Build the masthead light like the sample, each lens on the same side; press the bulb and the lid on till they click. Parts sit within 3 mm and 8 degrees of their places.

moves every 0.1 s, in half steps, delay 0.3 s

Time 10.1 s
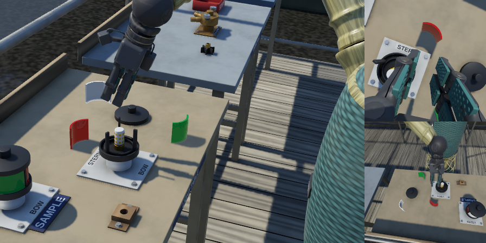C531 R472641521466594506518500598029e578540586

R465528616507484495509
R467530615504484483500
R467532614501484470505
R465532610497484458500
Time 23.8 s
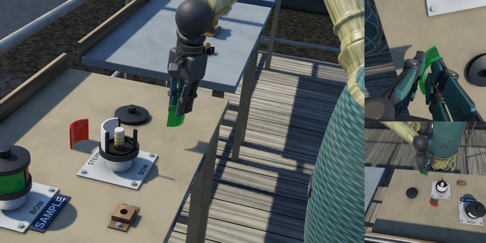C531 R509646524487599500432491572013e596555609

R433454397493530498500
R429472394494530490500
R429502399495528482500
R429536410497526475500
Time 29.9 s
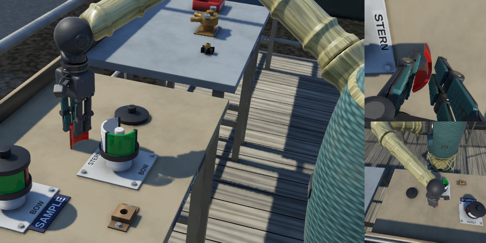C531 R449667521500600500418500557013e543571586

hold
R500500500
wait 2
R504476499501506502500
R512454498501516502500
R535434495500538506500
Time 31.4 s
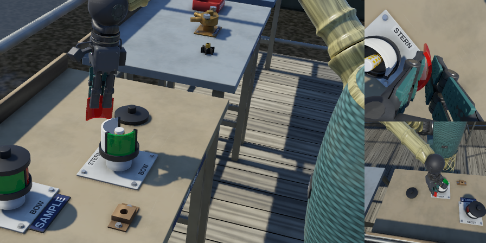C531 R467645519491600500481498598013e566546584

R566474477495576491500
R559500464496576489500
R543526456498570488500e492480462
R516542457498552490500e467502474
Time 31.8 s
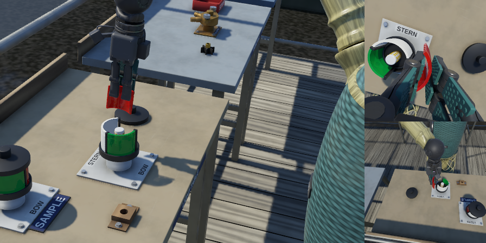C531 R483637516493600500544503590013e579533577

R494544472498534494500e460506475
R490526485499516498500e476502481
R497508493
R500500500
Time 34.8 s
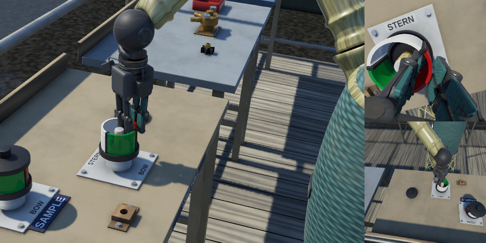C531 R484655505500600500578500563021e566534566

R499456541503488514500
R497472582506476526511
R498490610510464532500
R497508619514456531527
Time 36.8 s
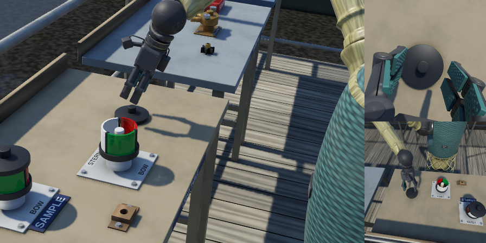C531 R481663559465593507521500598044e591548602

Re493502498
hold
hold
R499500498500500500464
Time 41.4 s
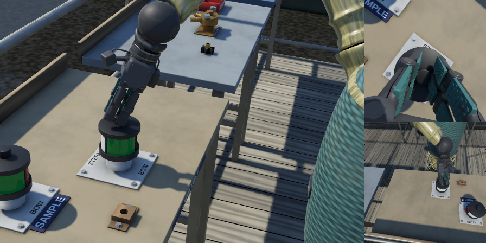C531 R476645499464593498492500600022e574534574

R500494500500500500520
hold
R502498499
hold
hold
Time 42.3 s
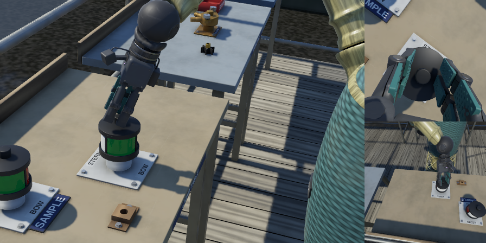C531 R477644499464593498492500600043e574534574

R555418503500500500523e575482522
R570420503e584484528
R577434505499500498513
R568456504e558506540
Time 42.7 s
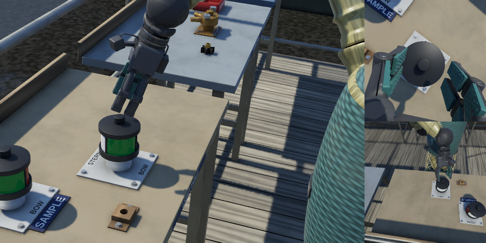C531 R486629500464593498493500600082e585531577

R551474504e532520543
R527490503e510518531
hold
hold
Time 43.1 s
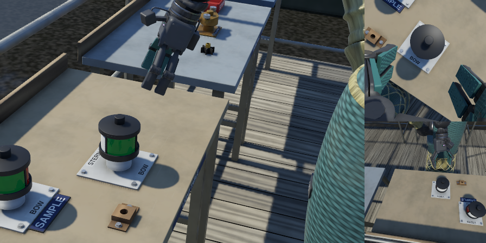C531 R498621501464593497492500600091e598532585

R499500498500500500500
R500500500
hold
hold
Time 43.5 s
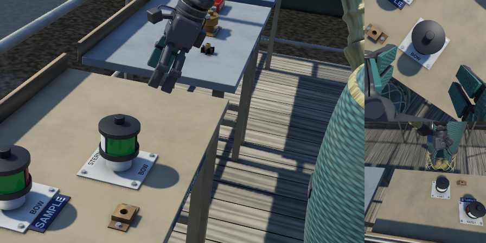C531 R499621501464593497492500600091e598532587

hold
hold
hold
hold
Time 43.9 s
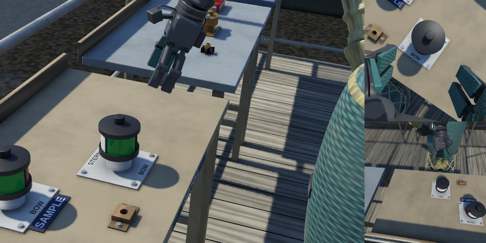C531 R499621501464593497492500600091e598532587

hold
hold
hold
hold
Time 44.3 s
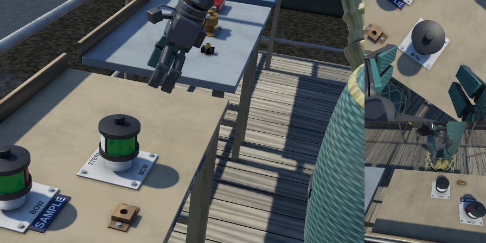C531 R499621501464593497492500600091e598533587

hold
hold
hold
hold
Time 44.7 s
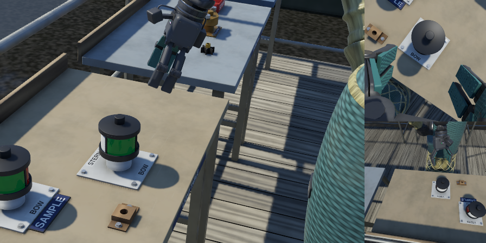C531 R499621501464593497492500600091e598533587

done
